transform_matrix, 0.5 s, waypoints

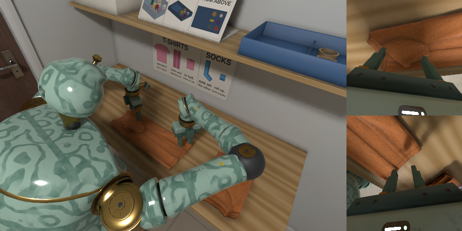R 502 -131 87, 0 -1 -100, 86 -50 0, 35. L 483 183 78, 0 0 -100, -33 -94 0, 89. Base. Camera 51 -423 732, 57 46 -67, 66 -75 4
right matrix: 0.504 0.864 -0.001 0.502 0.864 -0.504 -0.011 -0.131 -0.009 0.005 -1.000 0.087; gripper: 0.035
left matrix: 0.943 -0.332 -0.004 0.483 -0.332 -0.943 0.004 0.183 -0.005 -0.003 -1.000 0.078; gripper: 0.089
base: 0.000 0.000 0.000

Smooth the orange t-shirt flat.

right matrix: 0.688 0.725 0.006 0.504 0.725 -0.688 -0.015 -0.131 -0.006 0.014 -1.000 0.088
left matrix: 0.994 -0.112 -0.004 0.503 -0.112 -0.994 0.004 0.183 -0.005 -0.004 -1.000 0.063; gripper: 0.096
